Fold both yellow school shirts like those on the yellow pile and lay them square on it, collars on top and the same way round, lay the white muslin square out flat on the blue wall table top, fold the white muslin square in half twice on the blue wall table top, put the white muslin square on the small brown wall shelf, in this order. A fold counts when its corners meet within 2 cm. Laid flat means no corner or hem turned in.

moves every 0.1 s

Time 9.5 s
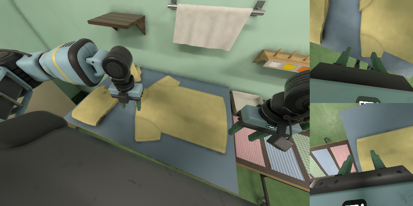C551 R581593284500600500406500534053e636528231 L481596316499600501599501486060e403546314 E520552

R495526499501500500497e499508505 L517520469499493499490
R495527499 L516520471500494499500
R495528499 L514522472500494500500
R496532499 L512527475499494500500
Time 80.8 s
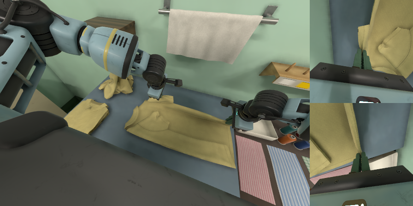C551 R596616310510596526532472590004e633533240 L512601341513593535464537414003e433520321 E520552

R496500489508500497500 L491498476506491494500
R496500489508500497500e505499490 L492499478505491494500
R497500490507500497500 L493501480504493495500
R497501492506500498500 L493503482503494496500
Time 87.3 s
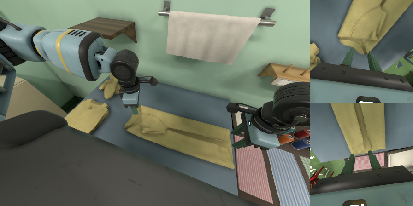C551 R581598283500600500534500594041e636526232 L485597318501600500502500400040e410525315 E520552

B500478500
B500473500
B500469500
B500467500
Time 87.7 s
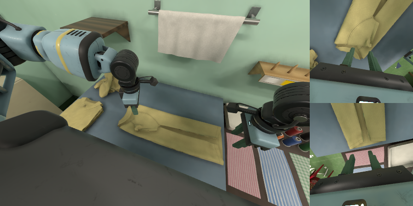C551 R581598283500600500534500594041e636526232 L484597318501600500502500400040e409525315 E520552

B500466500
B500467500
B500469500
B500473500
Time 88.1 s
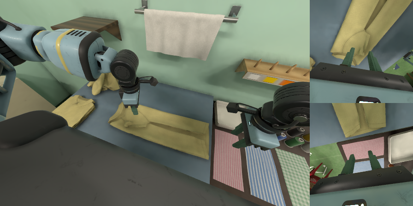C551 R581598283500600500534500594041e635526232 L484597318500600500502500400040e409525315 E520552

B500478500
L499500501 B500484500
B500491500
hold
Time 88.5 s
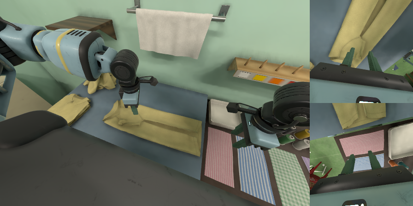C551 R580599283500600500534500594041e635526232 L484597318500600500502500400040e408525315 E520552

hold
hold
hold
hold
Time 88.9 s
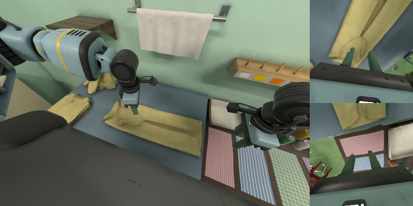C551 R581598283500600500534500594041e636526232 L484597318500600500502500400040e409525315 E520552

R496502496500506500500 L515500505500507500500
R491504492501511500500 L528501510499514500500
R491506491501513500500 L534502512499517500500
R491506492501514501500 L533502511500517499500
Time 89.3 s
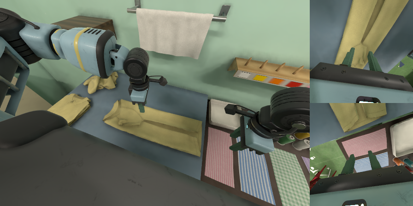C551 R578600280500600501546499589041e635527233 L494598322500600499485499401040e419526319 E520552

R490506492501514501500 L532502510500517499500
R490506492501513500497 L531503509499517499497e532500507
R490506493501513500497e498500504 L531503508500517499500e532502504
R491506494502513500497e497498505 L530503508500517500500e530505504
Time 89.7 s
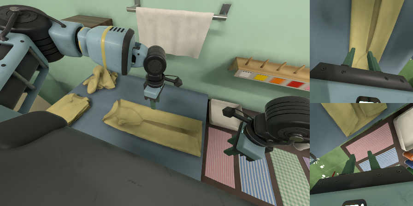C551 R573601276500600502564498577038e635527234 L508597325500600498460499408037e432525322 E520552

R491505495502513500500 L529503506500517500500e528506503
R491507495501514501500 L530504506500517499500e530507502
R492509495500514501500 L528508504499517499500e527508501
R492507497501513500500 L528506503499516499500
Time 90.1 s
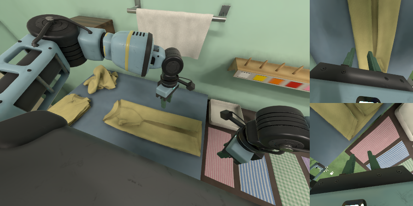C551 R570606275500600504578497562038e634529237 L521601328500600497437497422037e446530323 E520552

R491507497501513500500 L527505502500516499500
R491508497501513500500 L526507501500517500500
R492507498502513500500 L525506501500517500500
R493507499502513501500 L525506499500517499500
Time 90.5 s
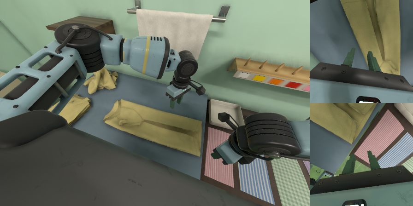C551 R566609274502600506589496545038e632531241 L532604329499600496420497440037e458534323 E520552

R492507500501514501500 L524507498500517499500
R492508500501514500500 L524507497500517499500
R493508501501513500500 L523507495499516500500e524505493
R493508502501513501500 L522507493499516500500
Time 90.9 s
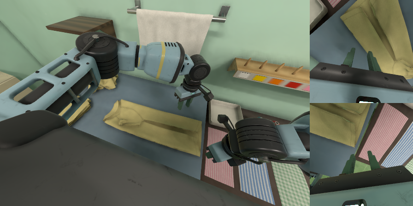C551 R563612274502600507597496526038e630533244 L543607327498600495407496463037e469538320 E520552

R493508503501513502500e495505508 L521508492499517500500
R493509503502514502497 L521509492499517500497
R493509503502514502500 L520511492498516500500
R493509504502514503500 L520512492498516501500
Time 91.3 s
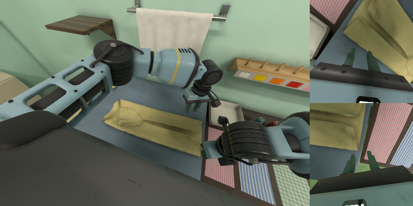C551 R560616275501600509600498505035e628536248 L552610324496600493401495488034e479542316 E520552

R493510505501514503500 L520514491499516501500
R493510504501512503500 L518514491499515500500
R495505503501507502500 L510509495499509500500
L503503499e503512497
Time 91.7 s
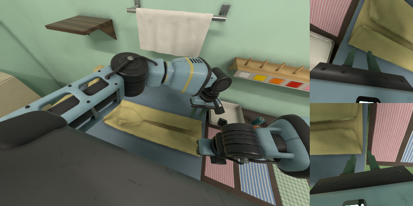C551 R557619277499599511599502488035e627540249 L559615321493599492401494508034e488547311 E520552

R500500500 L500500500e498516500
L500500500500500500500e498517499
R500501500500502500500 L502502499500502500500e501515498
R497505503501507501500 L508508495499508501500e511513490
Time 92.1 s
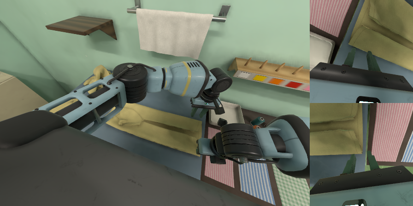C551 R557620277499599511599502486035e627541249 L560616321493599492401494509034e488554310 E520552

R494509505502511502500 L514515490498513501500e521510484
R493510507502513503500 L517517488498516501500
R494510506501513503500 L515517489499515501500
R496506504501508502500 L509509493500509500500
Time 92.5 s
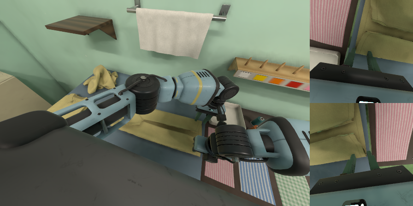C551 R554624279498599513595506469035e625545251 L566622316489599491405493531034e497558302 E520552

hold
hold
hold
R500502500e499497501 L500502500
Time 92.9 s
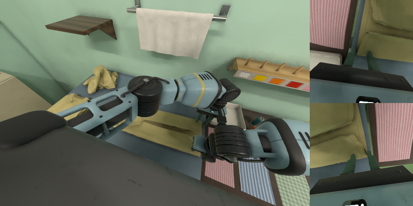C551 R554624280497599514594507467035e625546251 L567623315489599491406493533034e498558301 E520552

R500505500 L500505500
R500506500 L499507501
R500508499500500500503 L499507501500500500503
R500507499 L499506501
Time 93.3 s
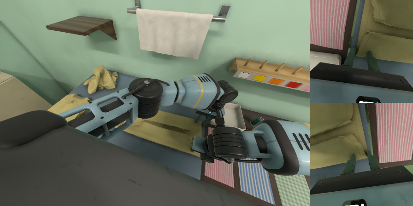C551 R554627280497599514594507467036e625547252 L566626316489599491406493533035e498560301 E520552

R500507499 L499507500
R500507500 L499507500
R500506500 L499506500
hold
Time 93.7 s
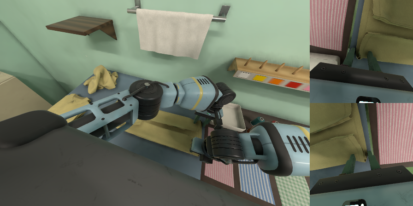C551 R554630280497599514594507467038e625549252 L566629316489599491406493533037e498561301 E520552

hold
R498501501500500500490 L498502501500500500490
R497501502500500500490 L496502501500500500490
R496501502500500500490 L496502501499500500490
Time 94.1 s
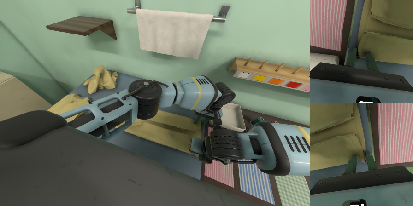C551 R553630280497599514594507467028e624550253 L565629316489599492406492533027e497561302 E520552

R496501502499500500490 L496502502499500500490
R496501502499500500492 L495502502500500500490
R496501501500500500491 L496502502500500500491
R497502501 L496503502
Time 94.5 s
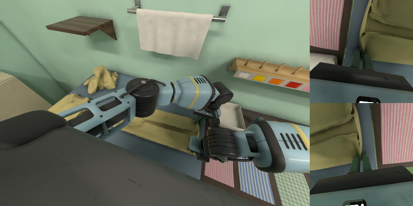C551 R552630281497599514594507467008e623550254 L563628317489599492406492533008e496561303 E520552

R497502501 L496503502
hold
hold
R499502500
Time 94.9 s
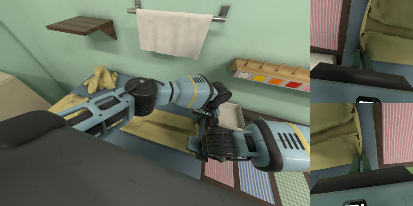C551 R551630281497599514594507467008e622550255 L563628317489599491406493533008e495561304 E520552

hold
L498503501
hold
hold
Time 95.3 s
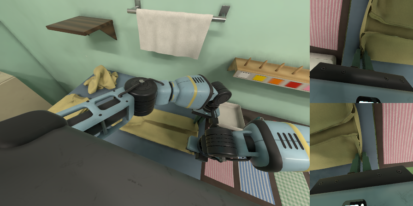C551 R550630281497599514594507467008e622550255 L562628317489599491406493533008e494561304 E520552

hold
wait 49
R499493500499500499500 L498494501500500499500
R498484500498500498500e498487505 L497486501500500498500
R497480501499499498495e494482507 L497481502499500497495
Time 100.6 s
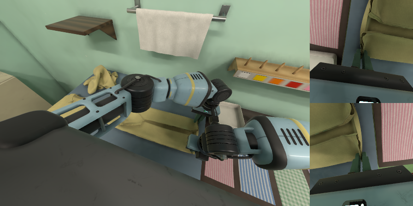C551 R550625281499599513594505467008e621547256 L562624317491599491406494533005e492560306 E520552

R496480501499499498500e495484506 L496480501499500498500
R495479501498500498500 L495479501500500498500
R494479502498500498500 L495480502500500498500
R493480503498500498500 L494480503499500497500
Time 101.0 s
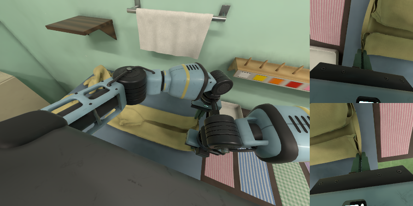C551 R547616282502599511594502467004e619541259 L559615318495599491406498533003e487556311 E520552

R492480503498500498500 L492480503499500497500e486488511
R491480502498500496500 L491480503499500497500
R490479503498500495500 L490479503498500496500
R487480505498500495500 L487480504498500495500
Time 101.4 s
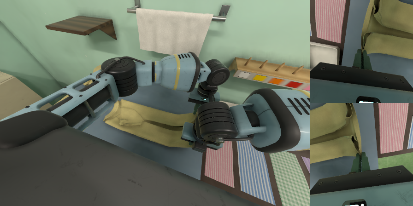C551 R543607283507599508594496467004e613535263 L555606319500599489406504533003e479551315 E520552

R484480506498500495500 L484479505498500495500
R481479506498500495500 L481479506498500495500
R479479507498500495500 L479479507498500495500
R476479508499500495500e468484515 L477479508498500495500
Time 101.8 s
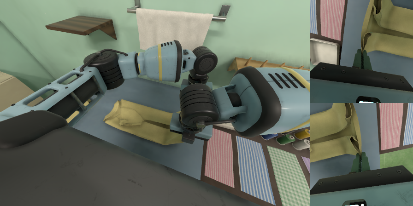C551 R534598286515599505594488467004e602529270 L547597322508599487406512533003e467549321 E520552

R474479508499500495500e465483514 L475479509498500495500
R473479509498500495500 L474479509497500495500
R474481509498500495500 L474480508497500496500
R483488506 L484488506e481494503
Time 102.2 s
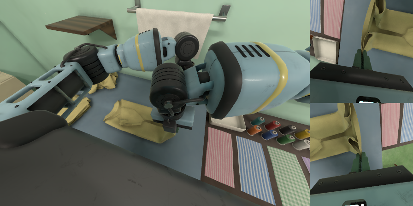C551 R523589290522598503593480468004e587523275 L536588326515598484407520532003e453547324 E520552

L495496502
L501500500500500500500
hold
hold
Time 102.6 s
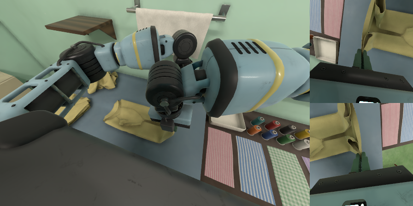C551 R523589290522598503593481468004e585522275 L535587326515598484407520532003e451546324 E520552

hold
hold
B500502500
B500506500
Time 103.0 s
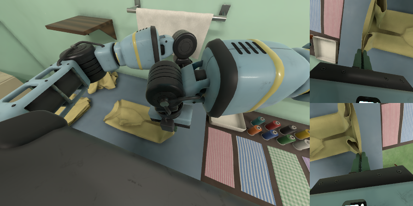C551 R523589290521598503593481468004e585522275 L535587326515598484407519532003e451546324 E520552

B500512500
B500517500
B500521500
B500525501
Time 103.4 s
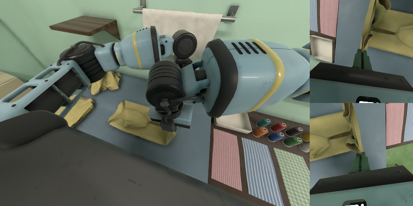C551 R523589290522598503593481468004e587522275 L535587326515598484407520532003e452546323 E520552

B500528501
B500531500
B500534500
B500536500
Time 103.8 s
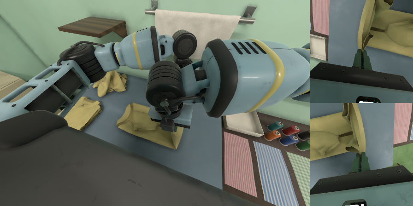C551 R523589290522598503593481468004e587522275 L535587326515598484407520532003e453546323 E520552

B500536500
B500536501
B500536501
B500535500
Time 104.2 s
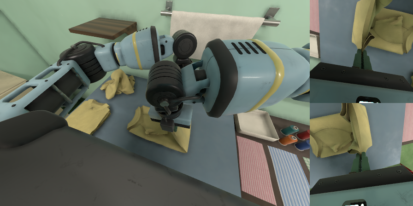C551 R523589290522598503593480468004e587522275 L535587326515598484407520532003e453546323 E520552

B500532500
B500530500
B500527500
B500523500
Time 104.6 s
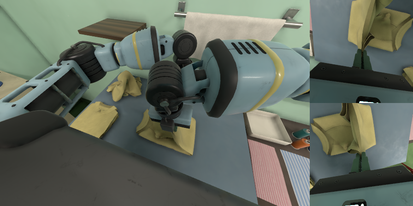C551 R523589290522598503593480468004e587522275 L535587326515598484407520532003e452546323 E520552

B500518501
B500514501
B500509500
hold
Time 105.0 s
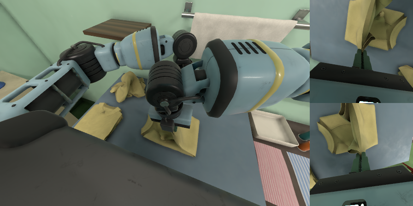C551 R523589290522598503593480468004e586522275 L535587326515598484407520532003e452546324 E520552

hold
hold
hold
hold
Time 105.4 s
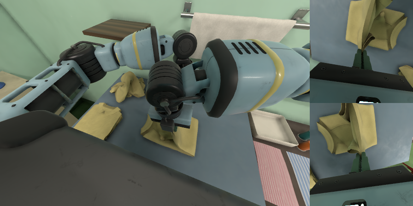C551 R523589290522598503593481468004e585522275 L535587326515598484407520532003e451546324 E520552

hold
hold
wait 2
R501500500 L501500500
R502500499 L502500499 B500501500
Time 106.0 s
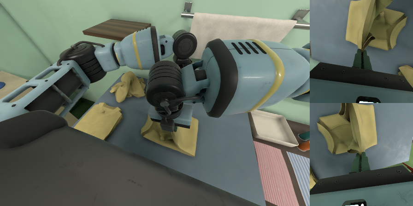C551 R523589290522598503593480468004e586522275 L535587326515598484407520532003e451546324 E520552

R503500499 L503500499 B500503500
R504500499 L504500498 B500505500
R505500498 L505500498 B500506500
R507500497 L507500498 B500507500
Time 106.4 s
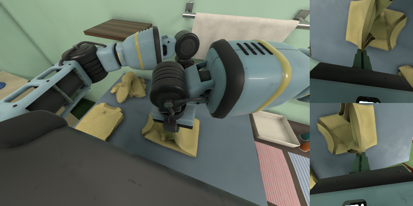C551 R525589289522598503593481468004e588522275 L537587325515598484407520532003e453546324 E520552

R509500497 L509500497 B500508500
R510500497 L510500497 B500510500
R510500496 L510500496 B500511500
R511500496 L511500496 B500512500
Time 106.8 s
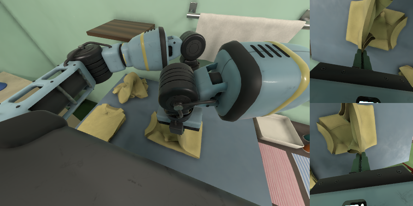C551 R529589288521598503593481468004e592522273 L541588323515598484407520532003e457546323 E520552

R512500495 L512500496 B500513500
R513500495 L513500495 B500514500
R514500495 L514500495 B500514500
R515500495 L515499495 B500515500
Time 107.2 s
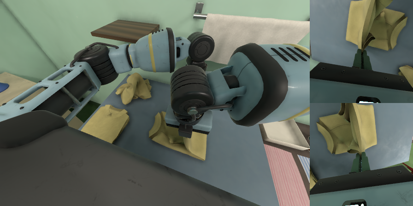C551 R535589286522598503593481468004e597522270 L547588321515598484407520532003e463546322 E520552

R515500494 L515499494 B500516500
R515500495 L515500494 B500516499
R515500495 L515500495 B500516499
R516500494 L516500494e515496495 B500517500
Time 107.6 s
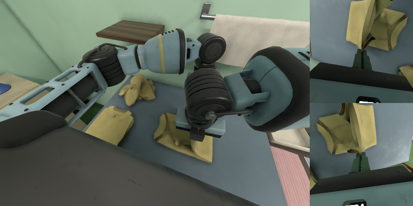C551 R541589283522598503593481468004e604522267 L554587319515598484407520532003e469545320 E520552

R516500494 L517500494 B500517500
R516499494 L516500494 B500517500
R516500494 L515500494 B500516500
R515500494 L515500495 B500516500
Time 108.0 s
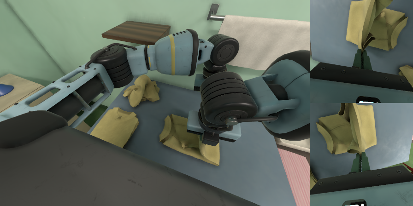C551 R549589281522598503593481468004e611522262 L561587316515598484407520532003e476544317 E520552

R515500495 L515500495 B500515500
R514500495 L514500495 B500515500
R513500495e511496489 L514500495 B500514500
R512500496e510497490 L513500495 B500513500
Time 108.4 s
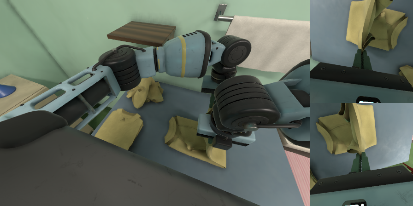C551 R555589278521598503593481468004e616522257 L567587314515598484407520532003e483544314 E520552

R512500496 L512500496 B500512500
R512500496 L511500496 B500512500
R510501496 L510501496 B500511500
R508499497 L508500497 B500509500
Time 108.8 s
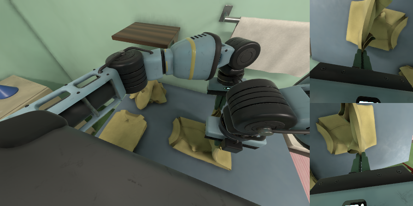C551 R560589277522598503593481468004e620523254 L572588313515598484407520532003e488544311 E520552

R507499497 L507500498 B500507500
R507500497 L507500498 B500506500
R506501498 L506500498 B500505500
R503500499 L503500499 B500504500
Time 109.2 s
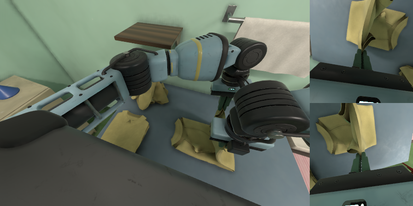C551 R562589276522598503593480468004e623523251 L575588312515598484407520532003e490544309 E520552

R502500499 L502500500
B500501500
L501500499
hold
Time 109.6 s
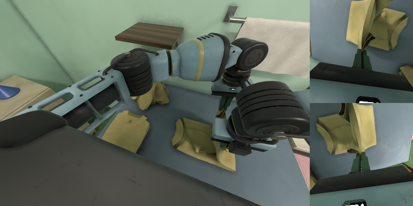C551 R563589276522598503593480468004e623524251 L575588311515598484407520532003e491544309 E520552

hold
hold
hold
R490505503499500496500 L490505503499500496500
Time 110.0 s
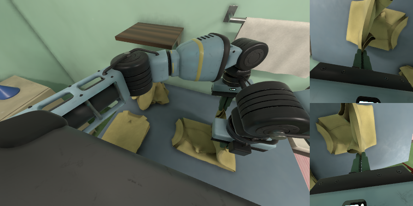C551 R563589276522597503592480467004e623524251 L575588311516597484408520533003e491544309 E520552

R479511507497500493500 L480511506497500493500
R474514509496500491500 L474514509496500492500
R477514508497500491500 L477514508496500492500
R481514506498500492500 L481515506497500491500
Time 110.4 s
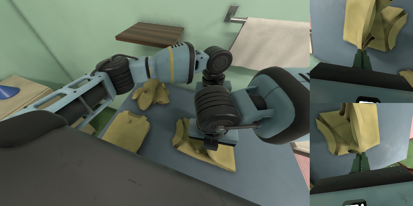C551 R553595279535594498589466469004e609525264 L565594315528594479411533531003e476552317 E520552

R483515505497500492500 L483516505497500491500
R483517505497500492500 L483517505497500492500
R483519505498500492500 L483518505497500493500
R485520505498500493500 L485520504497500493500e473517503
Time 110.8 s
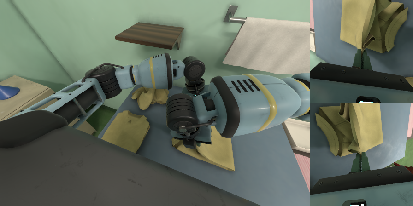C551 R545603281546589494584455470004e594529274 L558602317538589475416545530003e462561320 E520552

R487521504497500493500e471510513 L487521504497500492500
R489520503497500493500e468504511 L489520503497500492500
R490518503498500493500e469500509 L490518503497500493500
R492517502498500494500e474504507 L492517502498500494500
